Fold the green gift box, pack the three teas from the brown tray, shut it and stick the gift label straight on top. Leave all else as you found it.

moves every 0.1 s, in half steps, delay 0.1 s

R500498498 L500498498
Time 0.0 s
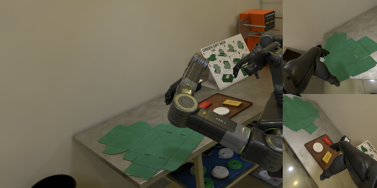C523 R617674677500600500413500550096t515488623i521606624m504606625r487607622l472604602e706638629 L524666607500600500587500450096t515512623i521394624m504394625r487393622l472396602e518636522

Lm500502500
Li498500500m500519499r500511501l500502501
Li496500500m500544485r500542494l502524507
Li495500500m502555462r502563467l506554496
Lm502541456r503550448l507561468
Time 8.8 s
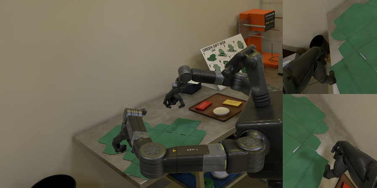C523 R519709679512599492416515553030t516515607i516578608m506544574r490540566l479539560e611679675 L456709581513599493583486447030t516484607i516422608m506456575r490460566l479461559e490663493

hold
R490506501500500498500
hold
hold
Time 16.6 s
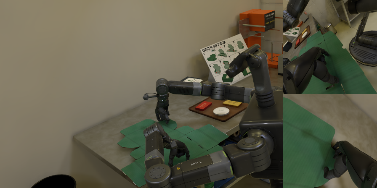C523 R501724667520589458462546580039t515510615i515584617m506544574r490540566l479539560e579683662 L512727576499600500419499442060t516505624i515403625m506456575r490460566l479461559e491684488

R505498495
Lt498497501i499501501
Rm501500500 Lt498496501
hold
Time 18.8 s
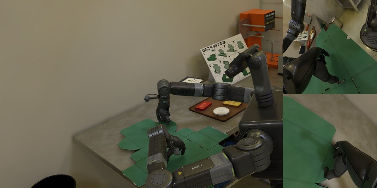C523 R502724666519590461461543582039t515510615i515584616m506544574r490540566l479539560e581684663 L507723583479593530418500442058t515503624i515403625m506456574r490461564l478461556e493685481

Ri500502501 L495510507520500515500r500499501l501500502
L500514500517500510500r500499501
L502512498511500507500
hold
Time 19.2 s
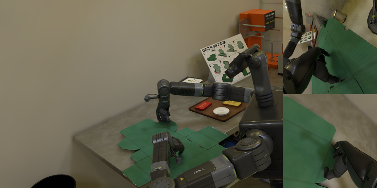C523 R502724666518590461461543582039t515510615i515584616m506544574r490540566l479539560e581684663 L505725586469585544418500442058t515503624i515403625m506456574r490461565l479461559e494689476

Ri500502500
hold
Ri500503500
R502490496504500502500t500499501i500504501 L502506498502500502500
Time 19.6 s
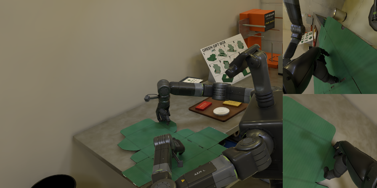C523 R502724666518590461461543582039t515510615i515584616m506544574r490540566l479539560e581684663 L505726586467582547418500442059t514503624i515403625m506456574r490460566l479461559e495690475

R505472493509500505500i500504502 L502514498507500505500t502500501
R510448487517500508500t500498503i500503504 L502516496507500505500i501501501
R513426479525500511500 Lt503499501
R518418472528500514500t500498503i500500504 L500512498500500500500
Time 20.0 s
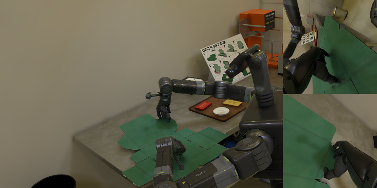C523 R503719665515593468460536584043t515508616i515590619m506544574r490540566l479539560e582683664 L505726586464579550418500442059t512504624i513403625m506456574r490460566l479461559e496691473

R522416467528500514500t500499502i500497503e515466512 L500512500t505499500i503501500
R527418459528500514500i500496502e515452512
R532422452528498514500i500494501e517434510 Lt506498500i504500500
R535430446523498511500i500494500e515422506
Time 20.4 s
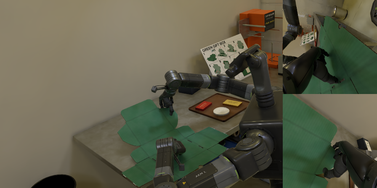C523 R507700658504600491458510590046t515507620i515591622m506544574r490540566l479539560e586675667 L505726586464578551418500442060t513504624i513403625m506456574r490460566l479461559e496691472

R537434444513500506500e516416502 Lt507498501i504501501
R540442441506500501500i501495499e513416496 Lt507497501
R532456452i501495499e513436496 Li504501501
R517478476t499500500
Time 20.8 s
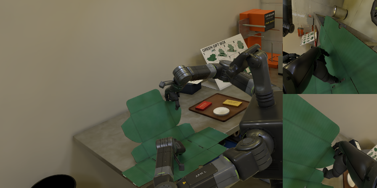C523 R515688646500600501457499590044t515507620i515587622m506544574r490540566l479539560e589658668 L505726586464578551418500442059t514504624i514403625m506456574r490460566l479461559e496691472

hold
Rt500500501 Lt508497501
Rt501500500 L500498500500500500500
Ri501499500 Lt508497500
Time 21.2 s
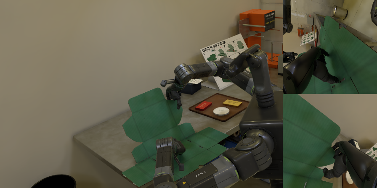C523 R516686645500600500457500590043t515507620i515586621m506544574r490540566l479539560e590655667 L505726586464578551418500442059t514504624i515403625m506456574r490460566l479461559e496691473

Lt507497500
Lt505497500i501502500
Ri500499499 Li500502500
R505496495 Lt504497500
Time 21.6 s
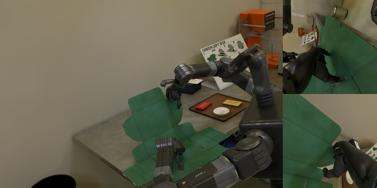C523 R516686645500600500457500590043t515507620i516586621m506544574r490540566l479539560e590655667 L504725586463577552418500442059t517503624i517402625m506456574r490460566l479461559e496691472

R527480465i500500499e505464493 L504512497496500498500i499503501
R554458426e518422484 L507522495495498495500t503497501
R566454408502500502500i500499500e518402472 L507524495
R561470415e518408468 Li501502500
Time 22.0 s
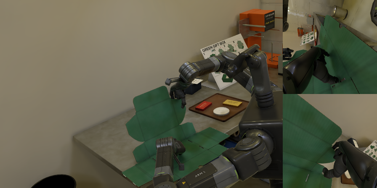C523 R521683638500600500457500590044t516507620i515588620m506544574r490540566l479539560e592647666 L505726586464578551418500442059t514504624i515403626m506456574r490460566l479461559e496691472

R554484426i499498501e519414464
R554496428e517420460 Lt509496501i504502500
R554504428e512430457 Li504501501
R552512428e497452461 Lt511495501i505501501
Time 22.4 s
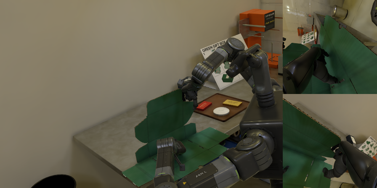C523 R533679621499600501457499590044t516507620i515588621m506544574r490540566l479539560e595629658 L505726586464578551419500442059t512504624i513404625m506456574r490460566l479461559e496691472

R549522432i500498500e482472467
R549528432e472478466 Li505502501
R546534437i500498500e468480464 Lt512495501i506502501
R544538443
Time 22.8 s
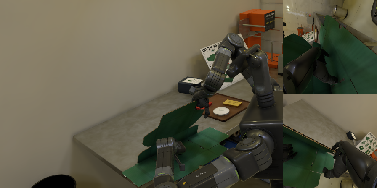C523 R545684604499600501457499590044t515507620i515587621m506544574r490540566l479539560e593620650 L505726586463578551419500442059t512504624i514403625m506456574r490460566l479461559e496691472

R534534456 Lt513495501
R522524469 Li506502501
R502500498
R480476528 Lt513495501
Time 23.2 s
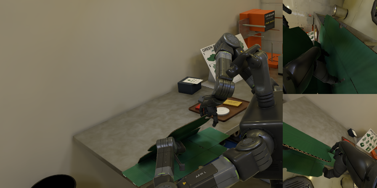C523 R551690596499600501457499590043t515507620i515587621m506544574r490540566l479539560e586618643 L505726586463578551419500441059t513503624i514403625m506456574r490460566l479461559e496691473

R463460556
R450454572i501499500e549512543 Lt514495501
R443458583e552504533
R438464587e543508530
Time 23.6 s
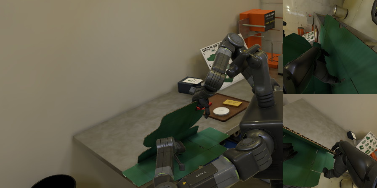C523 R543682608500600500457500590043t515507620i515586621m506544574r490540566l479539560e593620650 L505726586463578551419500441059t514504624i515403625m506456574r490460566l479461559e496691473

R436478591e524522529
R434492592e512530530 L504518497t514495501
R436504593i500500499e505532527 L502498496493500495500
R442510591i500501499e503532525 L503472494489500493500
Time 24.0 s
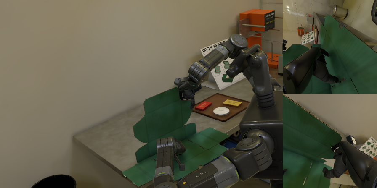C523 R529679627500600500457500590043t516507620i515586621m506544574r490540566l479539560e599624656 L505726586463578551419500442059t514503624i515403625m506456574r490460566l479461559e496691473

R455510581i500501500e503528521 L501452492480500485500t512495501i503503501
R469506571e506522517 L500438488471500478500t501499500i498500500
R489500555e514514514 L498436484461500471500t491503500i496498500
R509494541t500501499i500498498 L498438482458500468500t489504499i496498499
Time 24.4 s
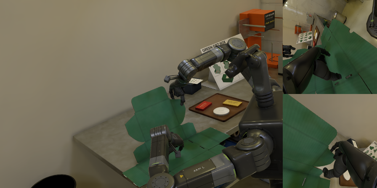C523 R520681644500600500457500590043t516507620i515587621m506544574r490540566l479539560e600630661 L505717583474589537419500442053t526499625i518405626m506456574r490460566l479461559e493685477

R533484528500498502500t500505492i500495492 L500448484465500473500t491503499
R552478519497498506500 L500460488474500481500
R572484507492494513500t500504492i500496492 L501480492485500490500t498501500
R583494497487486523500t500504494i500497495 L502490498
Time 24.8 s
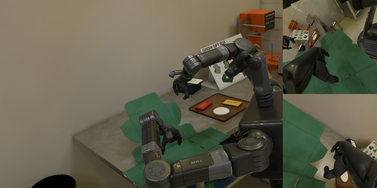C523 R526679649498600499456500590036t516511614i516582614m506544574r490540566l479539560e609632664 L505708580489598517419501442058t516502624i515403625m506456574r490460566l479461559e491677485

R590502489484482528500t500506500i500494499m500500499r500500499l500500499 L502498500498500500500
R589506485482482532500t500500499i500499498m501500500l500501500e632584525
R573506485483484526500t500504499i500496499l500500499e613578513 L500500498
R550504488488488519500t501511496i502490497m500500497r500501498l500500498
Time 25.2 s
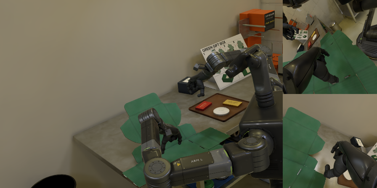C523 R543678647480597488447500585029t516516610i516577610m506544574r490540566l479539559e634646672 L505707580490599514419500442058t515503625i515403625m506456574r490460566l479461559e491676487

R525502493493494509500t500499498i500501499m499500500r500500501l500500501
R509500495t500497499i500504499m500500501l500500501
Rt500494500i499507500m500500502
hold
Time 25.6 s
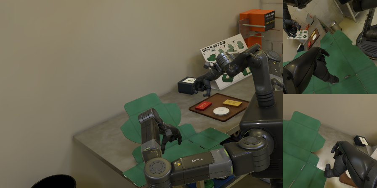C523 R550679646472594480442500582028t516517607i516577608m506544574r490540566l479539560e645655672 L505707580490599514419500442058t515503625i515403625m506456574r490460566l479461559e491676487

Rt500499500
hold
R502498498
R502498498
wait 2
B499501498
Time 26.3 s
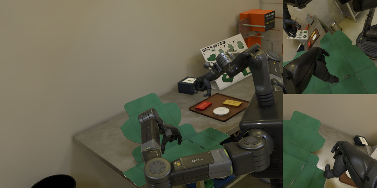C523 R550679646472594480442500582030t516516607i516578608m506544574r490540566l478539560e645655672 L505707580490599514419500442058t515503625i515403625m506456574r490460566l479461559e491676487

B496507488
B490517473
B485527457
B481534444
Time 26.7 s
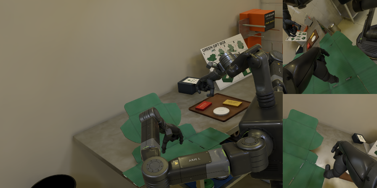C523 R554680645471594481445500584030t516516607i516578608m506544574r490540566l478539560e650655667 L507707581491599514417500445058t515503625i515403625m506456574r490460566l479461559e489676487

B478539435
B476543430
B476544429
R500500500 B477542431
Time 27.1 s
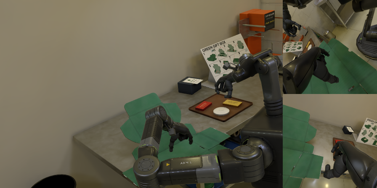C523 R577679633468594488464500593030t516516607i516578608m506544574r490540566l478539560e673655639 L517707580494599516407500463058t515503625i515403625m506456574r490460566l479461559e482676492

B480537440
B483530451
B488522464
B493512480
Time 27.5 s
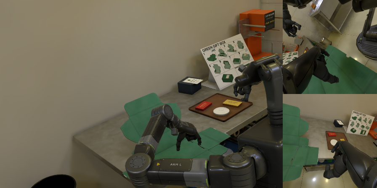C523 R592679620466594493479500598030t516516607i516578608m506544574r490540566l478539560e690655608 L525707577497599517402500478058t515503625i515403625m506456574r490460566l479461559e475676498

hold
hold
hold
hold
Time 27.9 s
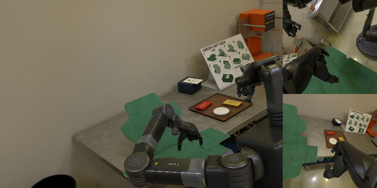C523 R595679618466594494482500598030t516516607i516578608m506544574r490540566l478539560e693655602 L526707577497599516402500481058t515503625i515403625m506456574r490460566l479461559e474676499

hold
hold
hold
hold
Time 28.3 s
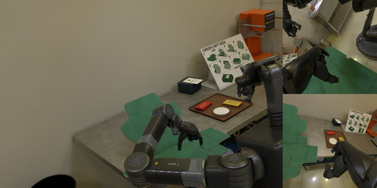C523 R595679618466594494482500598030t516516607i516578608m506544574r490540566l478539560e693655602 L526707577497599516402500481058t515503625i515403625m506456574r490460566l479461559e474676499

R479512509500494502500 L476510511500490500500
R453528520497486506500 L452524526498478500500
R431544531495482509500 L430538539498468500500
R420552538494478511500 L421544546498464500500
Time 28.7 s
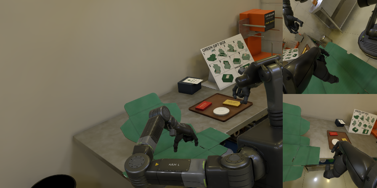C523 R589683621464593490476501597030t516516607i516578608m506544574r490540566l478539560e691655603 L520711581496599515404500471058t515503625i515403625m506456574r490460566l479461559e474677499

R414556543496476512500 L417544546498462500500e502512502
R411556545496476514500 L426540543500466500500e503510506
R412556543494476513500 L443530533500474500500e503506506
R412558543494474513500e431504535 L461524521500482500500
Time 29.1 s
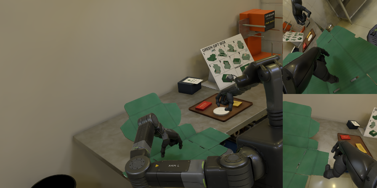C523 R571695630460589480459502591030t516516607i516578608m506544574r490540566l478539560e681655610 L503720591493599512414500448058t515503625i515403625m506456574r490460566l479461559e475680499

R412558543496474514500e427506537 L481520510
R414556543496476514500 L496524501
R420554542496480514500 L500526498
R429550537496482512500 L501522496
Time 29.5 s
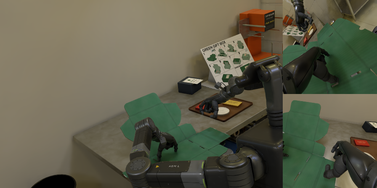C523 R553708639457585468443502582030t516516607i516578608m506544574r490540566l478539560e666656617 L500725593493599511418500443058t515503625i515403625m506456574r490460566l479461559e475682500

R448554530499488508500 L501518496
R463560521499492506500 L499518496t500499500
R476556513
R481544506e475518505
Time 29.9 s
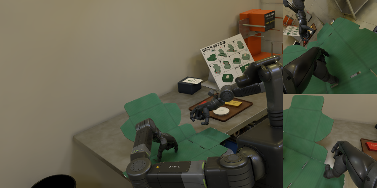C523 R543719645456582463436500577030t516516607i516578608m506544574r490540566l478539560e654664621 L500726593492599512418500443059t514504624i515403625m506456574r490460566l479461559e475683500

R477526493e475502503 Lt501498500
R467510478e471494502
R461500473e467490502
R463494471e467486502 Lt501497501i501500501
